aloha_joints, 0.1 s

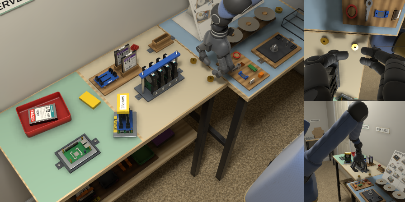R joints 139 20 -126 125 -51 28 6, 588 -44 73, 0 0 -100, -100 -8 0, 30, tips 0 -27 158, 15 26 160, -15 26 160. Torso joints 443. Camera -95 732 1170, 50 -36 -79, -58 -81 0
[2.425, 0.356, -2.203, 2.189, -0.897, 0.489, 0.096, 0.20, 0.000, -0.027, 0.158, 0.015, 0.026, 0.160, -0.015, 0.026, 0.160, 0.443]

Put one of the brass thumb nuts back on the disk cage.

[2.411, 0.354, -2.205, 2.193, -0.895, 0.471, 0.100, 0.20, 0.000, -0.027, 0.158, 0.015, 0.026, 0.160, -0.015, 0.025, 0.160, 0.444]
